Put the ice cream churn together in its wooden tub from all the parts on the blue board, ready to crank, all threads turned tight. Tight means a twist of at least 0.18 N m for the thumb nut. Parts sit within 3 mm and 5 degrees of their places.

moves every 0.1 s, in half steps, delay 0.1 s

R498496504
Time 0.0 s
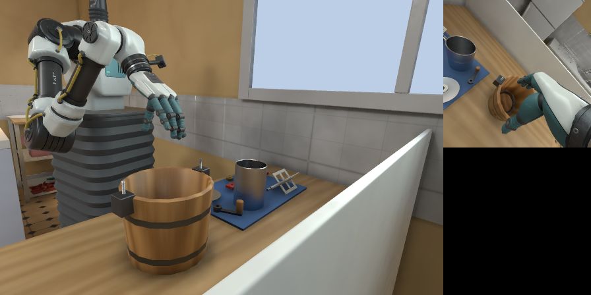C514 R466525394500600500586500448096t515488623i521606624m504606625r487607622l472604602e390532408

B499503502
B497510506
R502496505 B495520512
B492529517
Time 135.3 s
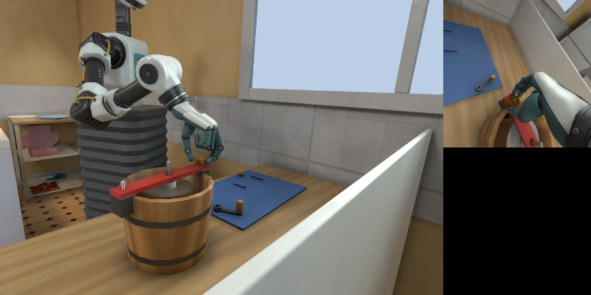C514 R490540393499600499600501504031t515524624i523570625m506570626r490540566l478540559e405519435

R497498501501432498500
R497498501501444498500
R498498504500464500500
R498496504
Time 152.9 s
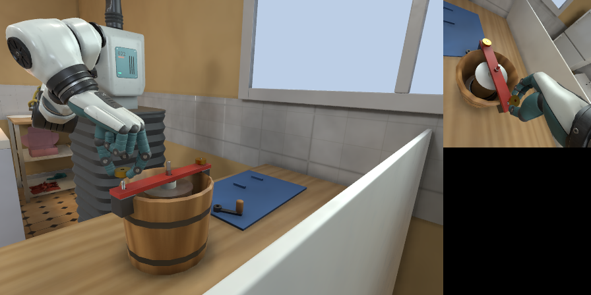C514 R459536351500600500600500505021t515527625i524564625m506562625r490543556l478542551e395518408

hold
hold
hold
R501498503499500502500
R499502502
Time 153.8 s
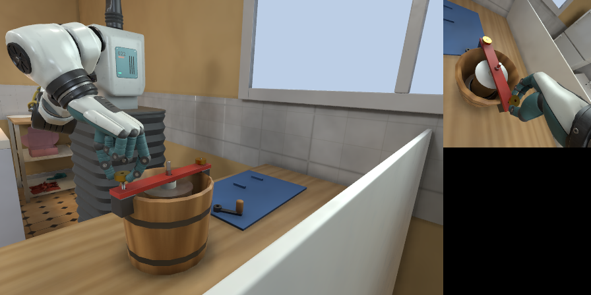C514 R459538351500600500600500505021t515527625i524564625m506562625r490543556l478542551e394519409

R500506504
R499506502
R499506502
R499504502
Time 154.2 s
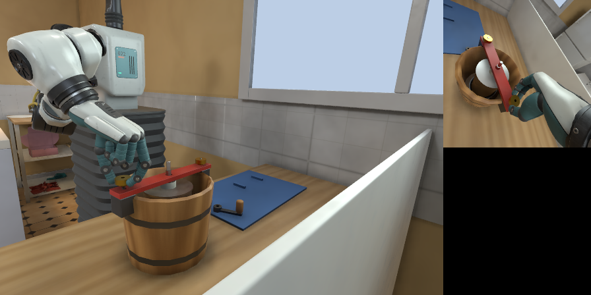C514 R459539351500600500600500505021t515527625i524564625m506562625r490543556l478542551e394519409

hold
R499498502500500500500t498511497
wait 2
R500496504500524500500t499512497m500492497
R500494504500552500500t499513496i499496499m500492496
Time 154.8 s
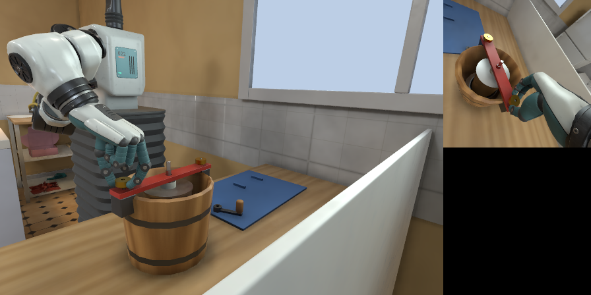C514 R459540351500600500600500503021t515527624i524564625m506562625r490543556l478542551e394521410

R500494504500580500500t499515496i499495499m500491496
R500494504500596500500t500510498i500497500m500493497
R500494504497604501500m500492497
R500494504497610501500t501511497
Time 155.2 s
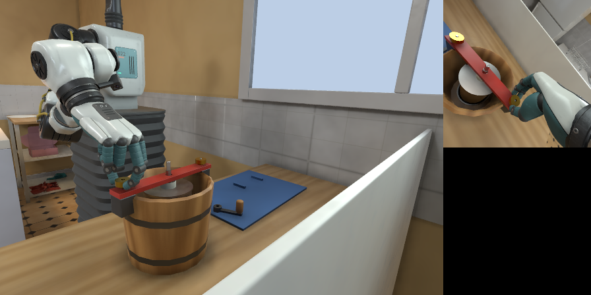C514 R458540351500600501590500457021t514528624i524564625m506563625r490543556l478542551e394527417

R500494504499612502500t501513497i499496499m499490496
R502494505500612500500t502515496
R502494505499612502500t502514496i499495498
R500494504499612502500
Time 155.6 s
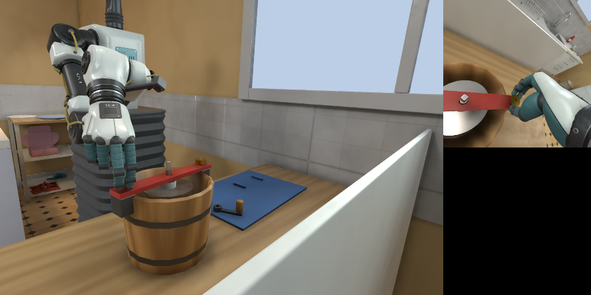C514 R458540351500600501535500406020t514528624i524564626m506563625r490543556l478542551e407530429

R501494503499610502500m500489495
R501494503499606502500
R501494503499596502500
R501494503499588502500
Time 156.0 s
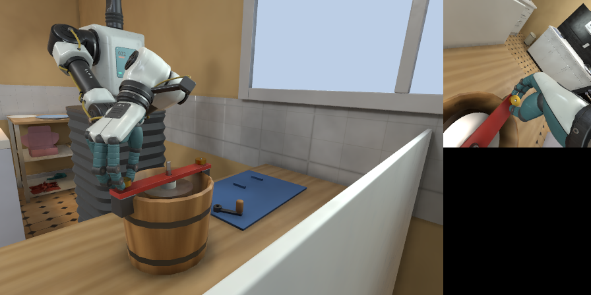C514 R458540351500600500460500408020t514528624i524563625m506563625r490543556l478542551e420522431

R501494503499578502500
R501496503500566500500
R500496504502540501500
R498494504502516501500t503514496
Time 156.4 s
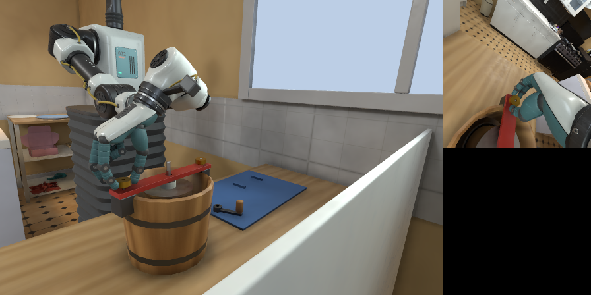C514 R458540351500600499418499443020t514528624i524563625m506563625r490543556l478542551e427509426

hold
Rt503510498i499498500m500492497
R501494503t502511497i499497499m500491496
Rt502513497i499496499
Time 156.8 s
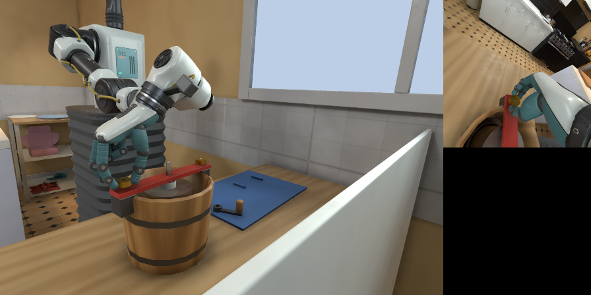C514 R458540351499600500414499449020t515528624i524564625m506563625r490543556l478542551e428506424

Rt502514497i499495499m500490496
R501496503500486500500t501507498i500497499m500495498
R501494503500462500500t500499500i500501500m499500500
R501492503501436498500t500498500i500503500m500502500
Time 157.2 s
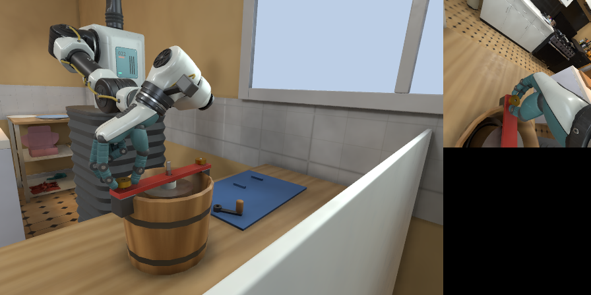C514 R458540351499600500416499446021t515528624i524564625m506563625r490543556l478542551e428507425

R500492504501418498500t500496500i500505500m500504500
R498494504500404500500t500496500m500503500
R498496504500394500500t500498500
R498496504500388500500m500503500r500498502l500499502
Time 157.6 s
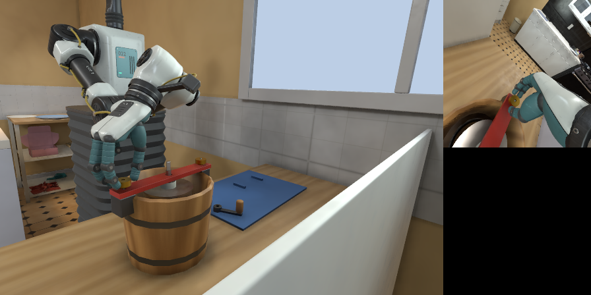C514 R459539351500600500455501411029t515524624i524568625m506567625r490543556l478542551e421520430

R498494504500384500500r500499504l500499503
R498494504500382500500t500501500r500497505l501498506
R500496504500380500500r500499506l500499504
R501496503500382500500l500500503
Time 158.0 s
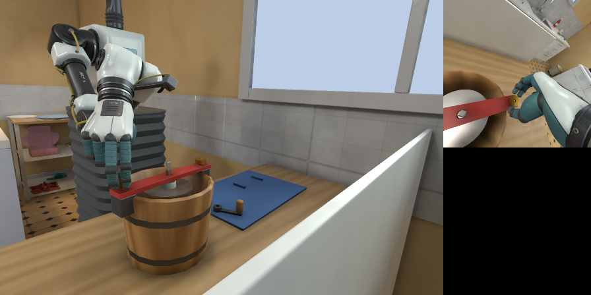C514 R458539351499600500533501406031t515523624i524569625m506570625r490541559l478540554e408530429

R501496503501380498500r500501503l500500502
R501496503501382498500r500500502
R498498504503384499500r500500502
R498498504503390499500l501500501
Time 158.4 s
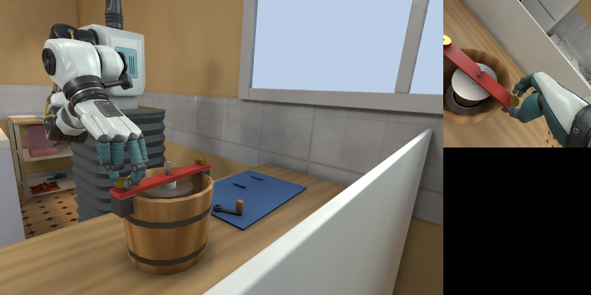C514 R459539351499600499596501470030t515524624i524569625m506570625r490540564l478540558e394524413

R499498502503400499500r500500501
R501498503503412499500
R498498504501426498500l500499501
R498498505501448498500
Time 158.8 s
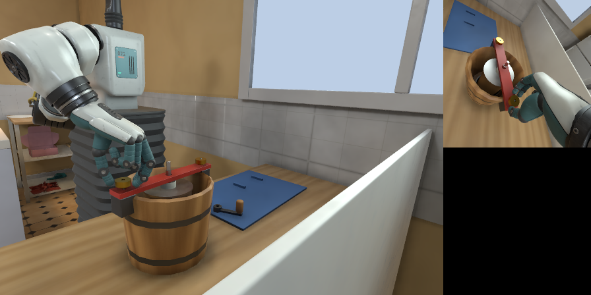C514 R459540351499600500595501530030t515524624i524569625m506570625r490540566l479540559e398514406

R498496504500474500500
R498496504
hold
hold
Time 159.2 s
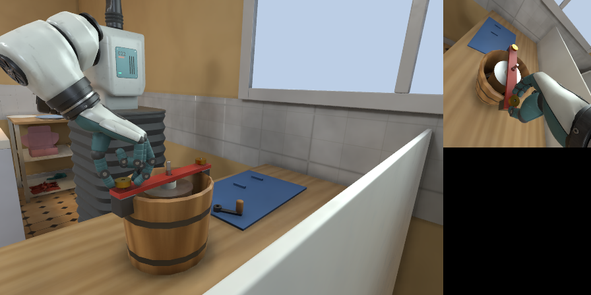C514 R458540351500600500585500552030t515524624i524569625m506570625r490540566l479539560e402507404

R501496503500504500500t500505500i500496500m501495500
R501498503500510500500
R500498504500518500500t500505500i500495500m500495500
R498496504500528500500t500499500i500495500m500494500
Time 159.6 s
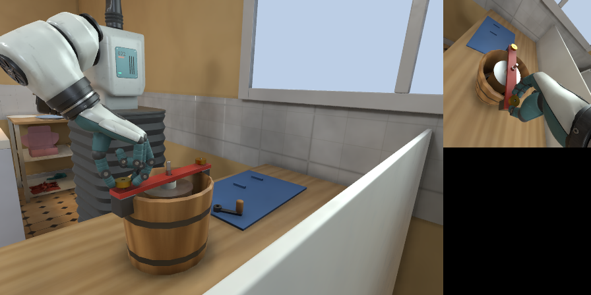C514 R459540351500600500587500550025t515526625i524566625m507566626r490540566l479539560e402508404

R498496504500548500500t500499500i499500500m500494500
R498496504498568499500t501505499i500499500m500498499
R498496504497584501500t501512498i499497499m499497498r500500499l500500499
R498496504500596500500t502517496i499494498m499494497r500500497l501500497
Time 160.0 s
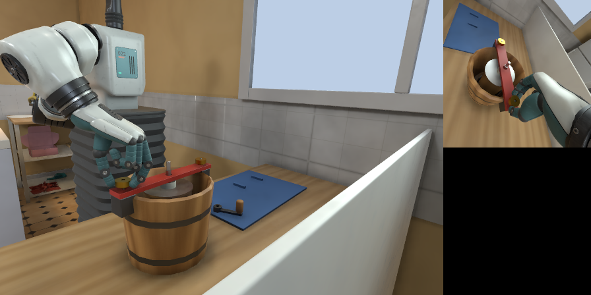C514 R459540351500600500598500520024t514525625i523564625m507564626r490540566l479539560e396516407

R500496504500604500500i499493498m500492497
R501496503500608500500t503515496i499492498m500491497r500500497l501501497
R501494503500608500500i499491498m500491496r500500497l501501497
R501494503500608500500
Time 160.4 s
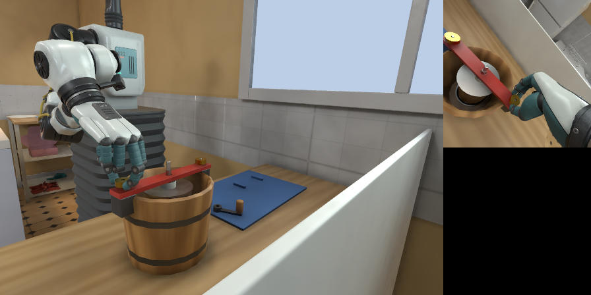C514 R458540351500600500583500444020t515529625i524564625m506564626r490540562l479539556e397529421

R501496503499608502500t502515496r500500497l500500498
R500496504499608502500
R500494504499610502500r500501497l500500498
R501496503499610502500
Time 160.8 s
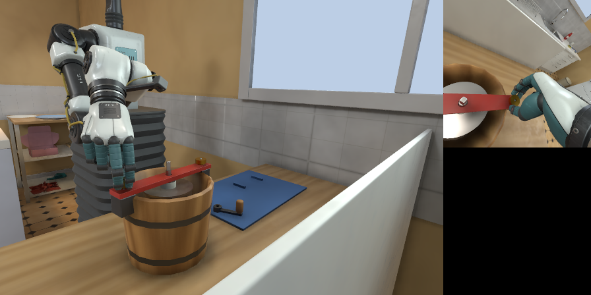C514 R458540351501600501531500405020t515529625i524563626m506563625r491540559l479540554e407530429

R501496503498606504500
R500496504499602502500r499501499l500501499
R498496504499594502500
R498496504501584503500
